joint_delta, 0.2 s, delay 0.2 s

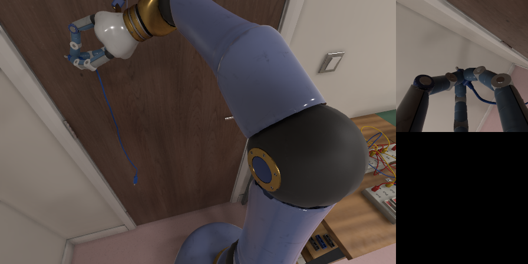R joints -17 1 -8 82 62 69 108, 478 283 1358, 26 88 -38, -11 -37 -92, 3, tips 0 -5 143, 11 5 145, -11 4 145. Torso joints 480. Base. Head -15 44. Camera 19 130 1509, 70 -19 -69, -26 -97 0

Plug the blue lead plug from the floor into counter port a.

R500500500500500500500515t499501500i467492475m535492473
